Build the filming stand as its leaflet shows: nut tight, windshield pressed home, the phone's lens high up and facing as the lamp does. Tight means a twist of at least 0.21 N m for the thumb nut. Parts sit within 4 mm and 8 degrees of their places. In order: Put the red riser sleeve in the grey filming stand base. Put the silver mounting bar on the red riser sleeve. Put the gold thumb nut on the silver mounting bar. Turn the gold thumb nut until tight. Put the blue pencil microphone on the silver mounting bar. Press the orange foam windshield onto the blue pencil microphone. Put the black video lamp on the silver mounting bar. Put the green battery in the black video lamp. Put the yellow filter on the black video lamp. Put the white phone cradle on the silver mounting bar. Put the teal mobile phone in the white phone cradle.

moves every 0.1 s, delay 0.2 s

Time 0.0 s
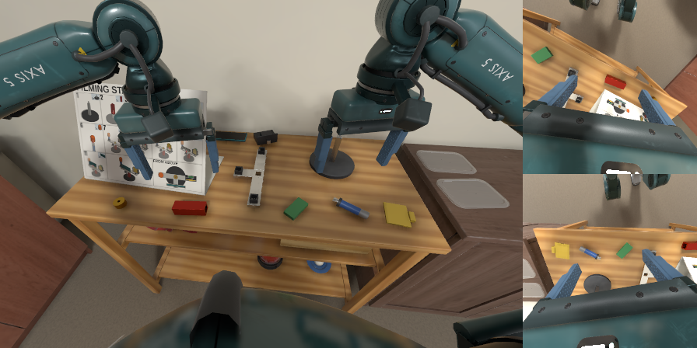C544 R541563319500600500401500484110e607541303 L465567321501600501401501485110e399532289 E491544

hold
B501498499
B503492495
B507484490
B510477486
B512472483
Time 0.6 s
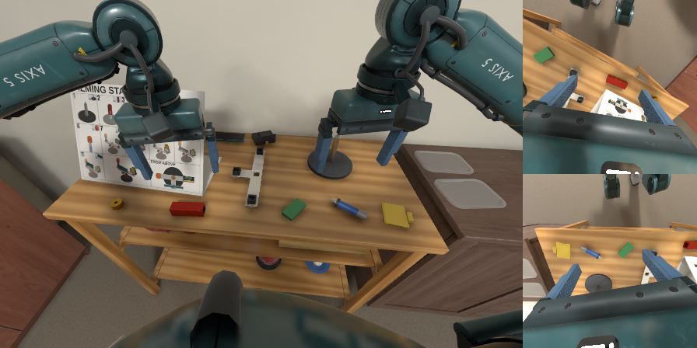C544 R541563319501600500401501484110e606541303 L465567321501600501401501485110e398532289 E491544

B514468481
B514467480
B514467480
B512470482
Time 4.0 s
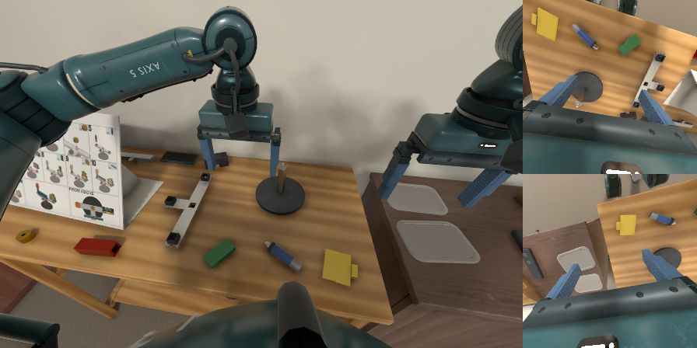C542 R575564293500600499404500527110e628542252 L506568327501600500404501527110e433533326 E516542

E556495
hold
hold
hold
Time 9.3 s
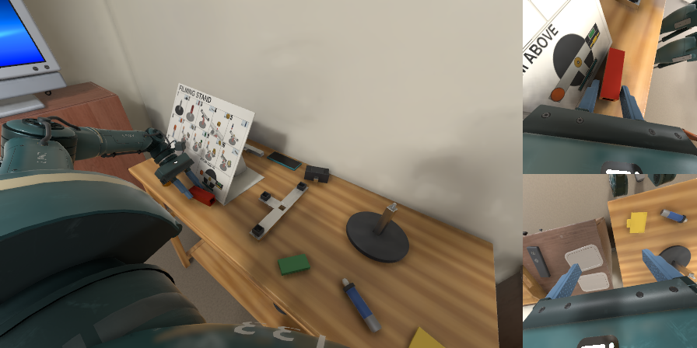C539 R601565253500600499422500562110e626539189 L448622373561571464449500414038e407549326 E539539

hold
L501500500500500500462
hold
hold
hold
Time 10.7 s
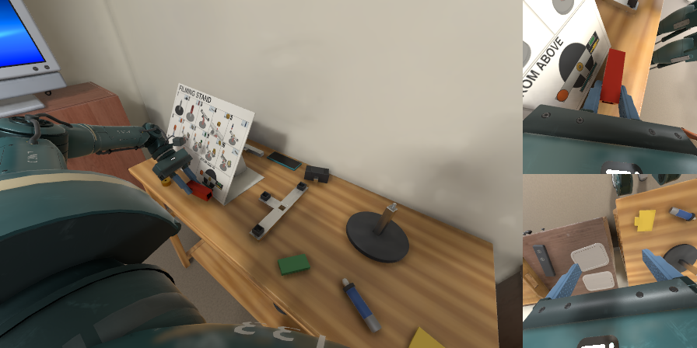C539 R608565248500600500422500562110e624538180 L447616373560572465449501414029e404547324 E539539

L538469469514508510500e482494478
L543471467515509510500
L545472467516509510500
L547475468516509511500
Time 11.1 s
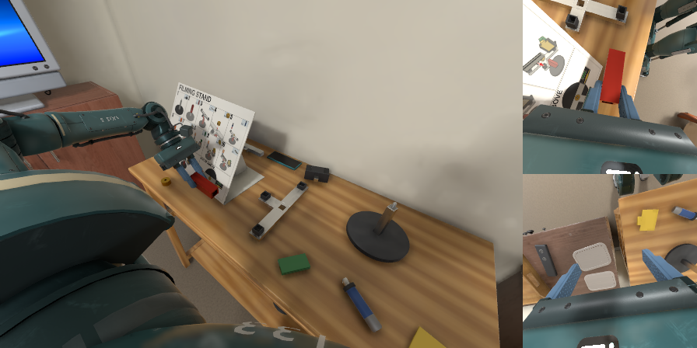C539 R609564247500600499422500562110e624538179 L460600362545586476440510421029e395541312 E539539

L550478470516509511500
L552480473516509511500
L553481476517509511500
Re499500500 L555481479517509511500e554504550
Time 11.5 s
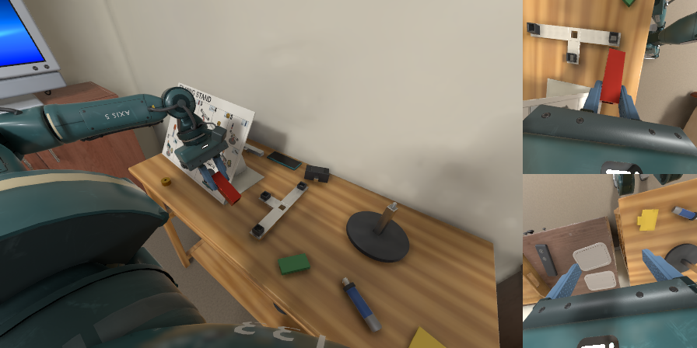C539 R609564247500600499422500562110e624538179 L480590349528596494428516433029e400542320 E539539

L557481481516509510500
L558480485516508510500
L559481487515508510500
L561481489515508510500e590477524
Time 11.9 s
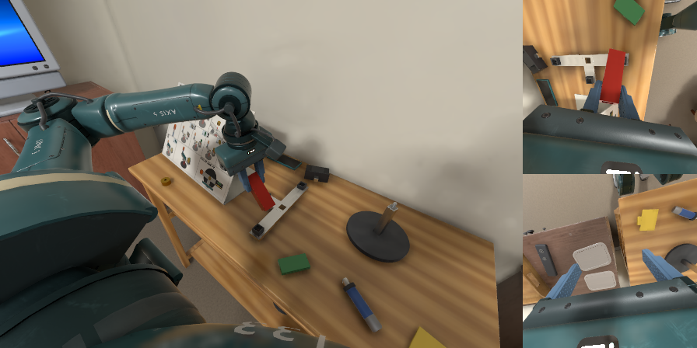C539 R609564247500600499422500562110e624538179 L504582340512598515417518447029e428542340 E539539

L562482491515509510500e587459509
L562483493516509510500e583447494
L562486494515509510500e579444480
L564489497515508510500e576454471
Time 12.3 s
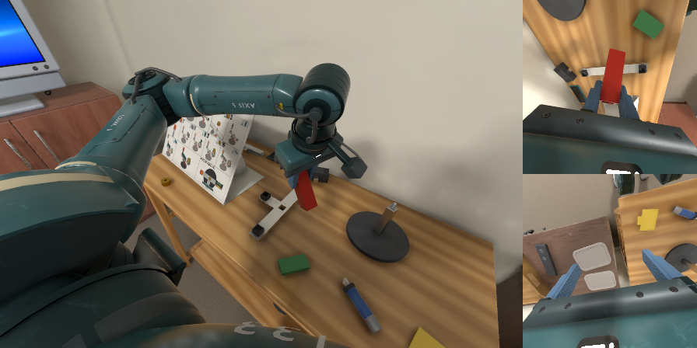C539 R609565247500600499422500562110e624538179 L529575336500593536409515461029e465528345 E539539

L565492499515508510500e574466463
L565494499514509510500e571482459
L563496499514509509500e564497459
L553503499511507507500
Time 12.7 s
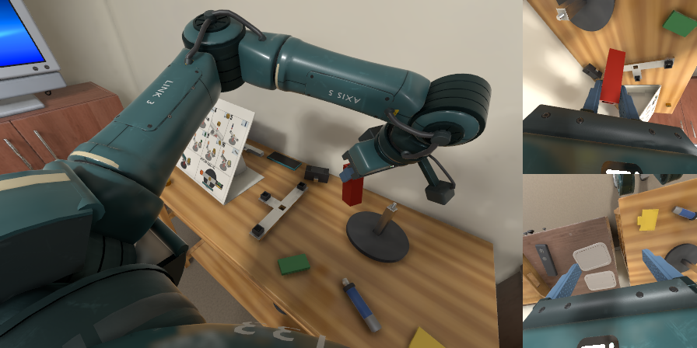C539 R609565247500600499422500562110e624538179 L556570334491582557404507474029e497513330 E539539

L539510500508505505500
L521513501504504503500
L508512501
L502508501500501500500
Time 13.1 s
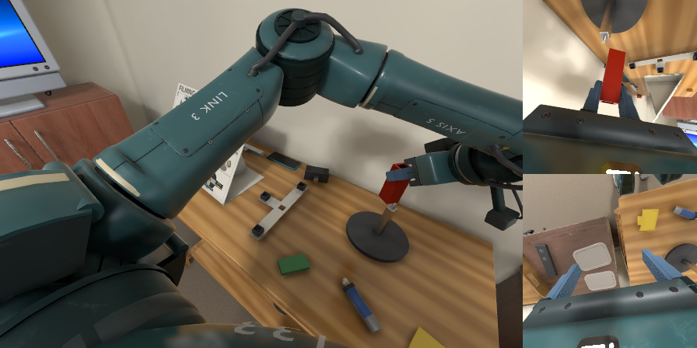C539 R609565247500600499422500562110e624538179 L575571334488572569402501482029e512516320 E539539

hold
hold
hold
hold
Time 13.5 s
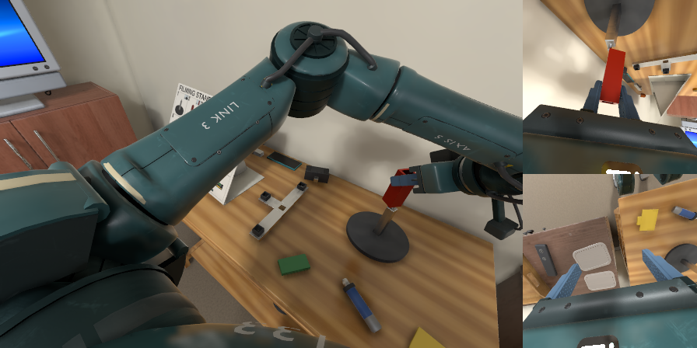C539 R609565247500600499422500562110e624538179 L577574334489571570401501484029e514518319 E539539

hold
L501500500500498501500
L502500500500495500500
L504500500500491500500
L506500501500488500500
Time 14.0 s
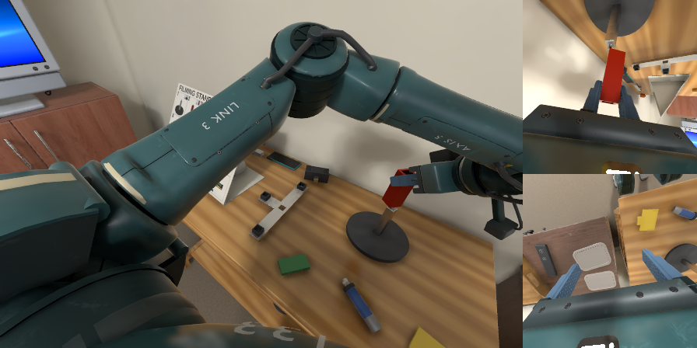C539 R609565247500600499422500562110e624538179 L577574334487571570402500482029e515519318 E539539

L507501501500488500500
L506502502500490500500
L504507501500493500500
L502512500501496500500
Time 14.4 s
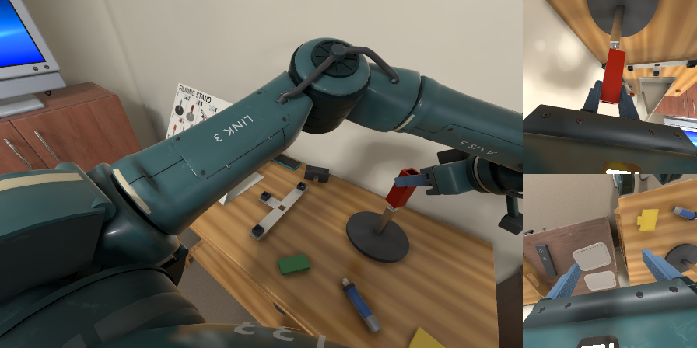C539 R609565247500600499422500562110e624538179 L580574335476571566406500466029e521523312 E539539

L500515500
L500513500
L500510500
L501508499
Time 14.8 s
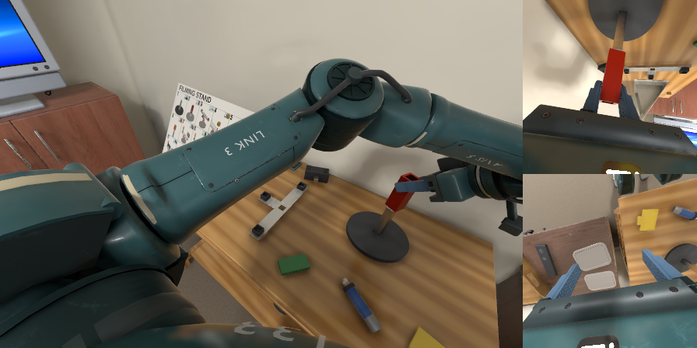C539 R609565247500600499422500562110e624538179 L580579335473570565408500461029e523526311 E539539

R501501501 L501509500
hold
hold
L501506500
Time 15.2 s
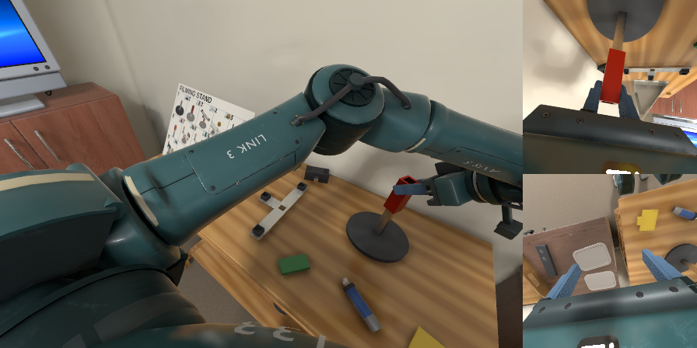C539 R609565247500600500422500562110e624538180 L581580335472570566408501461029e524527311 E539539

L501502500
L500499500
L500496500
hold
L500497500
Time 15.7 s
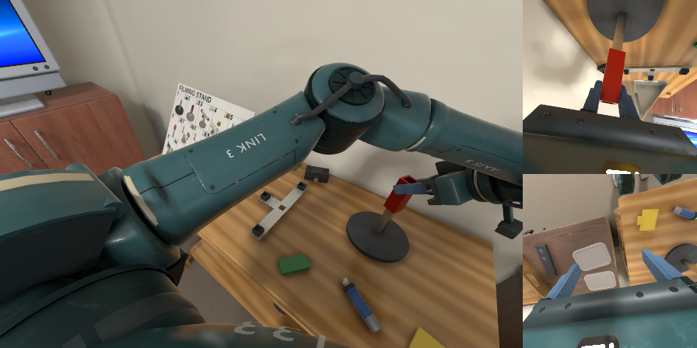C539 R609565247500600499422500562110e624538179 L580579335473570566408500461029e523526311 E539539

hold
hold
L500500501500497500500
L500501501499495499500
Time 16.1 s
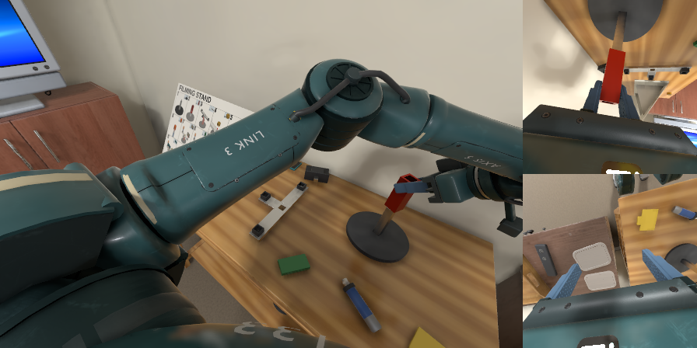C539 R609565247500600499422500562110e624538179 L580578335473571565408500462029e523526311 E539539

L500504501499495499500
L500506501500496500500
L500507501
L500508500500499500500
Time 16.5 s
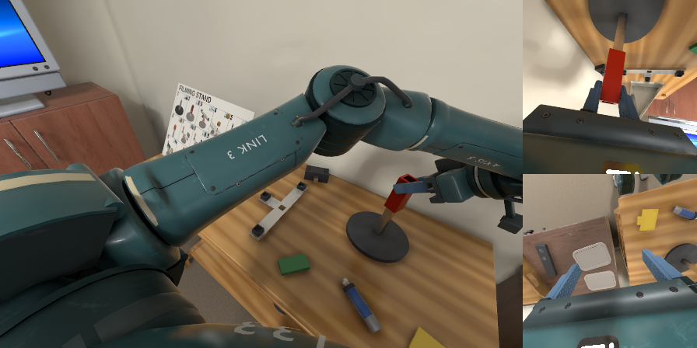C539 R609565247500600499422500562110e624538179 L580579336469571563411501455029e524528310 E539539

L500509501
hold
hold
L500506501
L500502501
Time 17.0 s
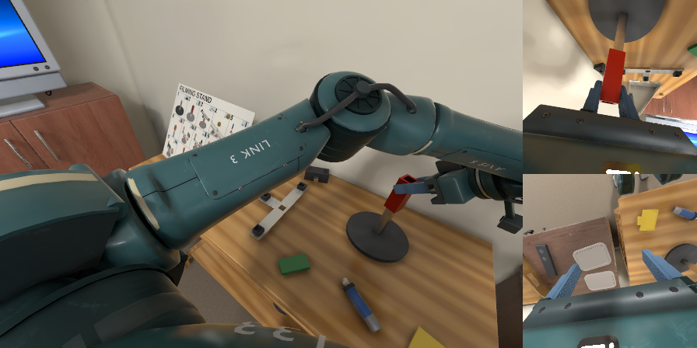C539 R609565247500600500422500562110e624538180 L581579336468571563411501454029e525528309 E539539

L500499501
L500496501
L500495500
hold
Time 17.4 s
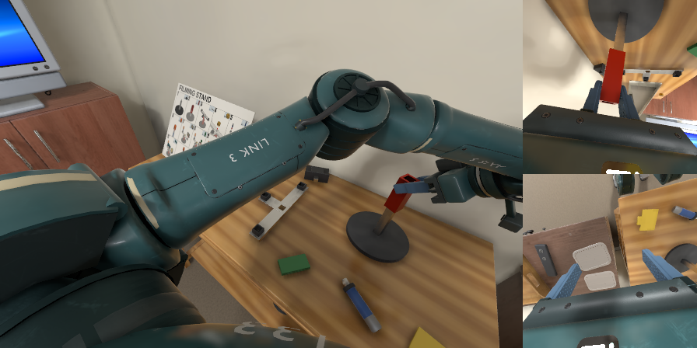C539 R609565247500600499422500562110e624538179 L580579336468571562411501454029e524528309 E539539

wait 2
L500501499
L500502498501500500500
L500506498
L501508498
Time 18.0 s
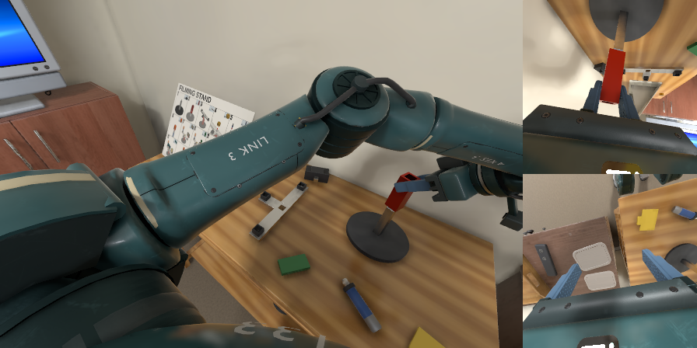C539 R609565247500600499422500562110e624538179 L580578335468571562411501454029e524527309 E539539

L501508499
L501507499
L501507499499500499500
hold
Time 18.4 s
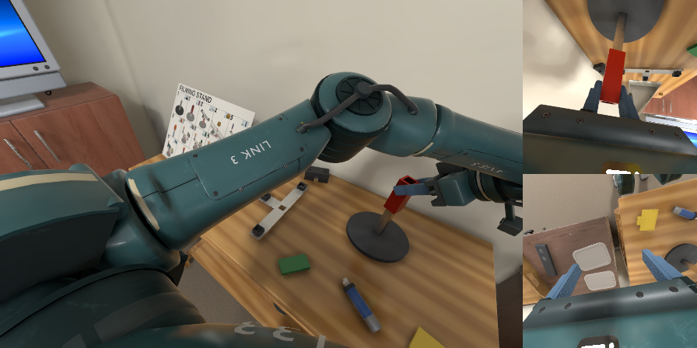C539 R609565247500600499422500562110e624538179 L580580335467570564411501454029e525529309 E539539

hold
hold
L502506499
L502513499
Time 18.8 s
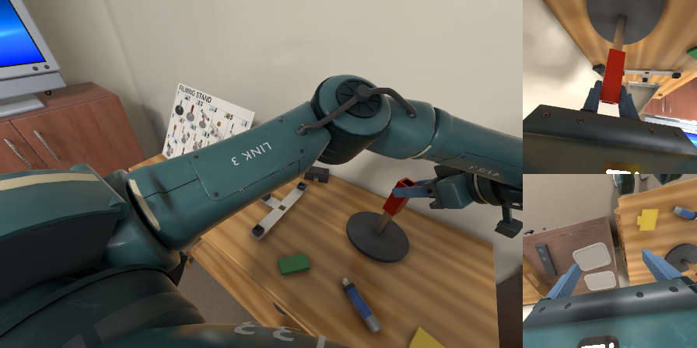C539 R609565247500600499422500562110e624538179 L580581335467570563411501453029e525529309 E539539

L502523499
L501531499
L501537499
L502538499
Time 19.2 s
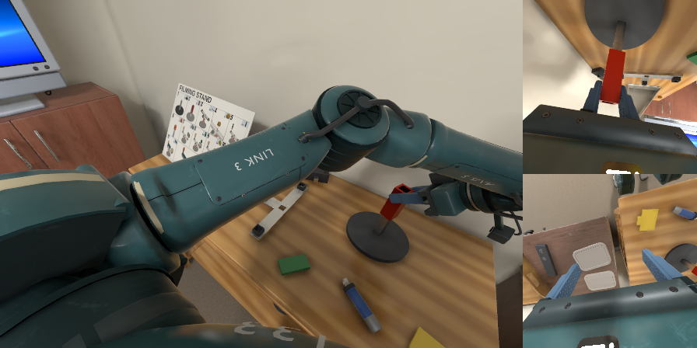C539 R609565247500600499422500562110e624538179 L580588335467570563412501453029e526532309 E539539

L502533499
L502526498
L502517498
L502510498
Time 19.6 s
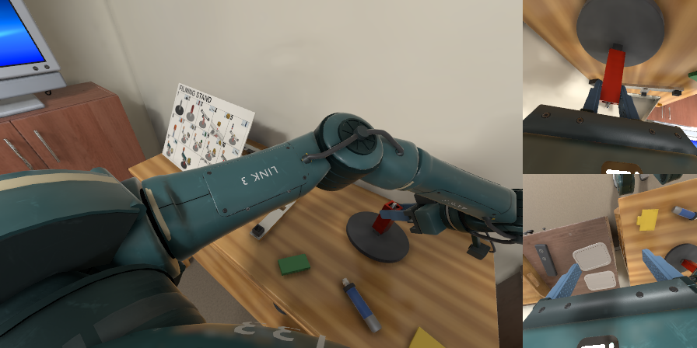C539 R609565247500600499422500562110e624538179 L580603335467571563412501453029e527542308 E539539

hold
hold
L502502498500501500514
hold
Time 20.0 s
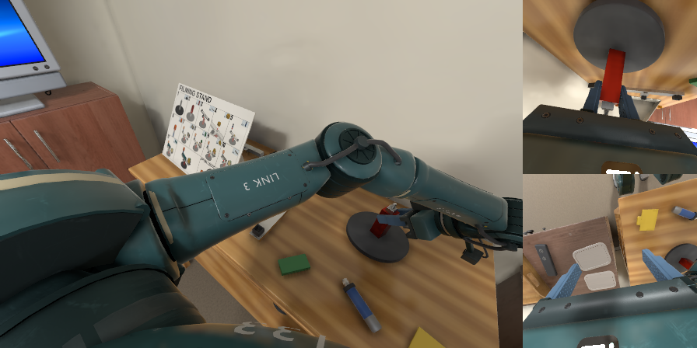C539 R609565247500600499422500562110e624538179 L580605335467571563412501453029e527543307 E539539

hold
hold
hold
hold
hold
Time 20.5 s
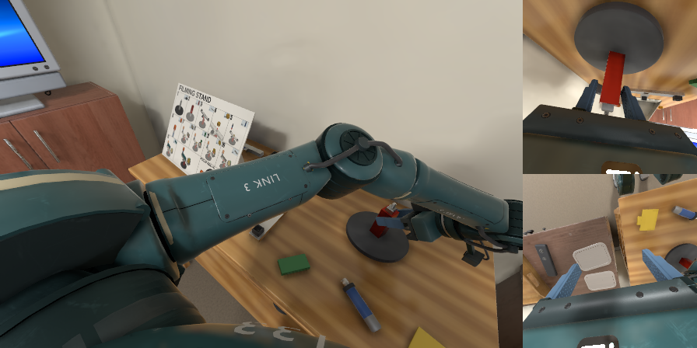C539 R609565247500600499422500562110e624538179 L581605335468571563411501454043e527543307 E539539

L500499500
L501497498
L504491493
L506483487499501500500
L505471486497505500500
L502460490494509501519
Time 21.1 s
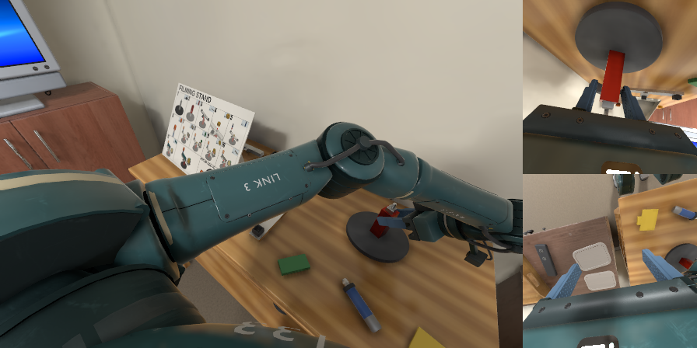C539 R609565247500600499422500562110e624538179 L581603334468571563411501454043e528542306 E539539

L494455500489515502500
L486457508484520502500
L476471514481524502500
L468488518480526503500
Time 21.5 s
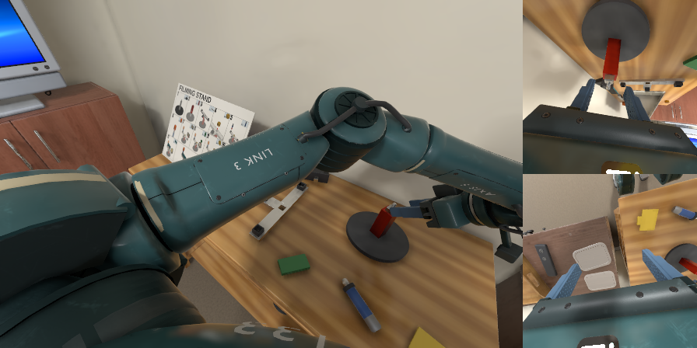C539 R609565247500600499422500562110e624538179 L582588330475576560406496466057e523530311 E539539

L461502523480526503500
L455509526480525503500
L451511528481523502500
L449512529483521502500
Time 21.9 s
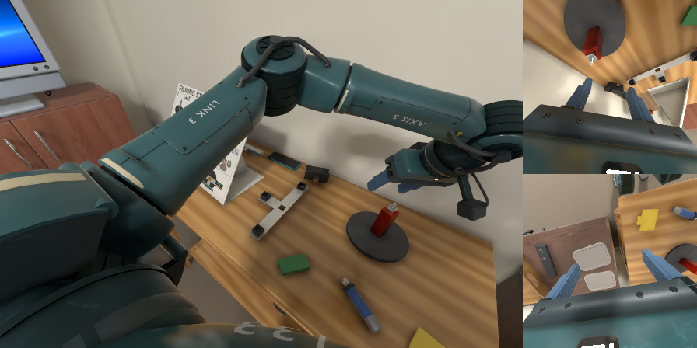C539 R609565247500600499422500562110e624538179 L569581337492590543401489505062e502522331 E539539

L450517528485518502500
L453525527487516502500
L456534525489515502500
L458539523490514502500
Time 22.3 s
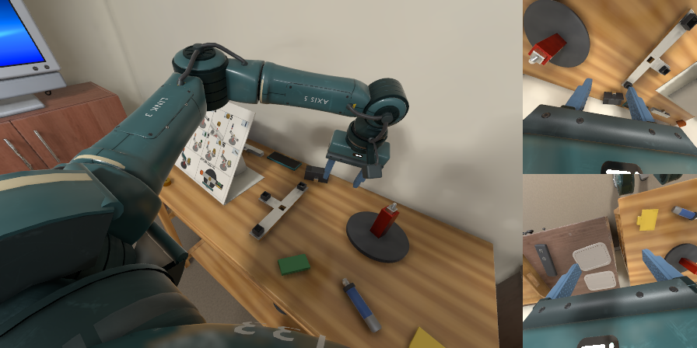C539 R609565247500600499422500562110e624538179 L546588350501598519409493541062e469529345 E539539

L460540522491512502500
L464538520492510501500
L474529515494508501500
L484519510496505501500
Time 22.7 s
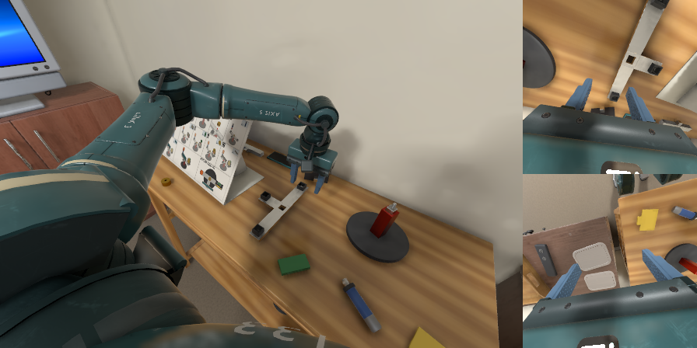C539 R609565247500600499422500562110e624538179 L529604360501600505419498558062e454538347 E539539

L493508504
L497503501
hold
hold
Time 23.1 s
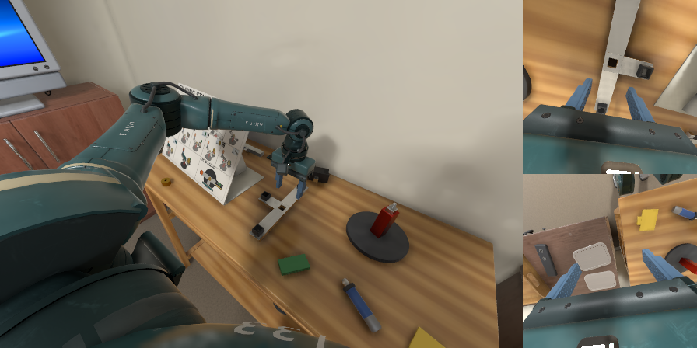C539 R609565247500600499422500562110e624538179 L523611364500600500423500563062e451541346 E539539

L501504500
L502510500
L503518500501501499500
L503524500501501499490
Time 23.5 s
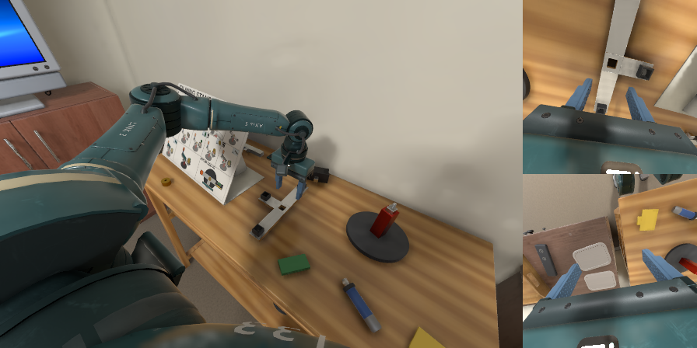C539 R609565247500600499422500562110e624538179 L523613364500600500422500563062e452542347 E539539

L501524500e506507501
L500520500
L500513500
L500508500
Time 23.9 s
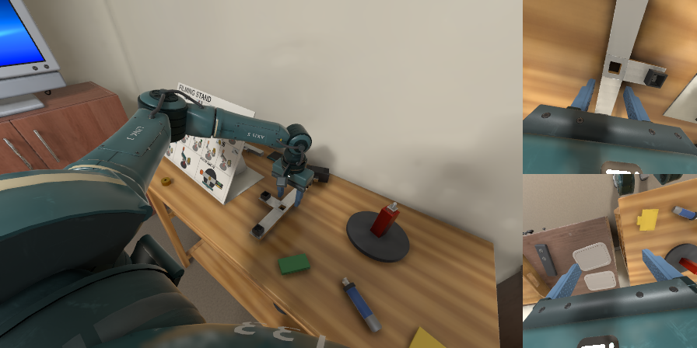C539 R609564247500600499422500562110e624538180 L524621364501600501423500564052e453544347 E539539

hold
hold
L500500500500500500460
L500500500500500500460
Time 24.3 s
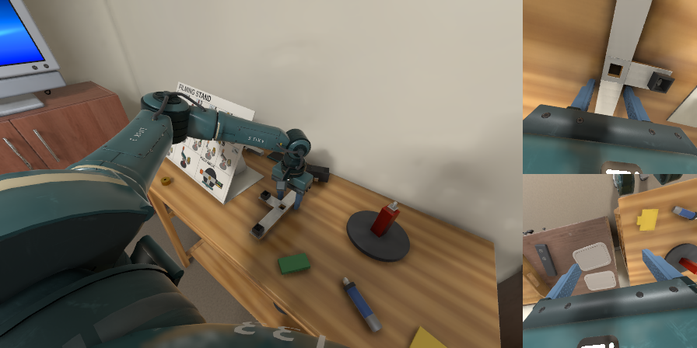C539 R609564247500600499422500562110e624538180 L524623364501600501423500564052e454545347 E539539

L500500500500500500460
L500500500500500500460
L500500500500500500464
hold
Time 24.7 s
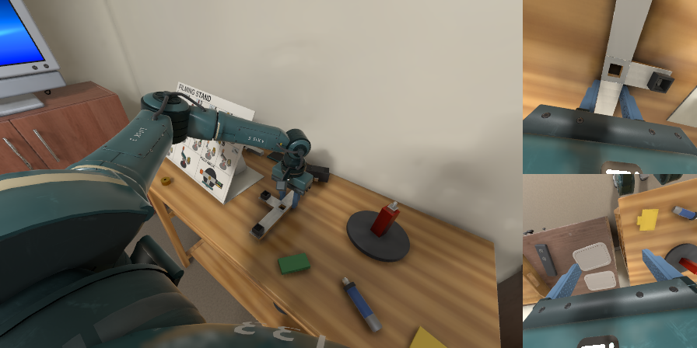C539 R609564247500600499422500562110e624538180 L524623364501600501423500564036e454545347 E539539

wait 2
L500496500
L500490500
L501478500500499500500
L502467499500496500500
L507457497500488500500
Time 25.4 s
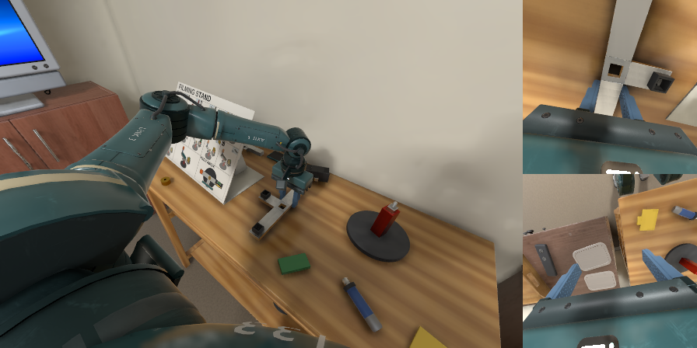C539 R609564247500600499422500562110e624538179 L524621364501600501423500564036e453543347 E539539

L512453494500480501500
L519454489499473501500
L525458486500469501500e520478499
L533464482500467500500
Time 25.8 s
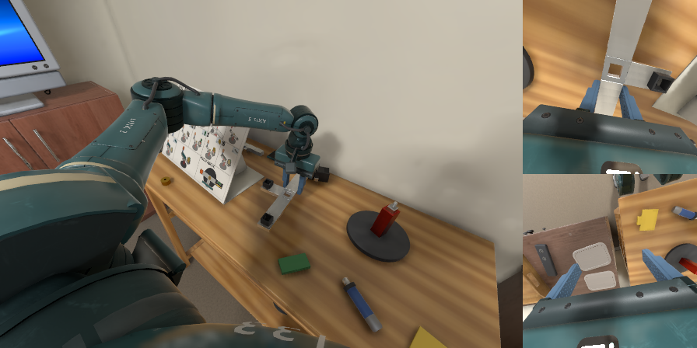C539 R609564247500600499422500562110e624538180 L526605363501600501413500550036e453538346 E539539

L541469478500467500500
L548476474500468501500
L552480472500470501500
L553485471500472500500
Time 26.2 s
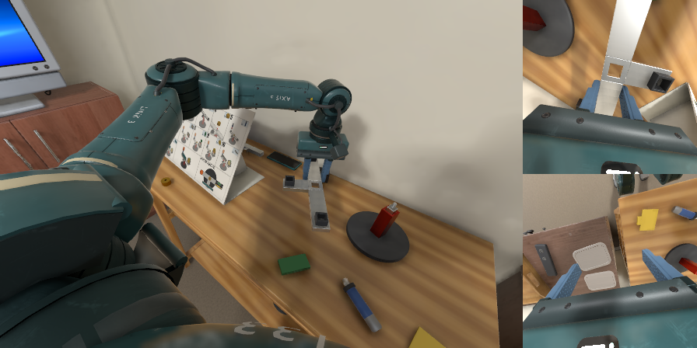C539 R609565247500600499422500562110e624538179 L542589354500600500400500499036e470530345 E539539

L551490472500475499500
L542499476500481500500
L531507482500486500500
L516510491500492499500
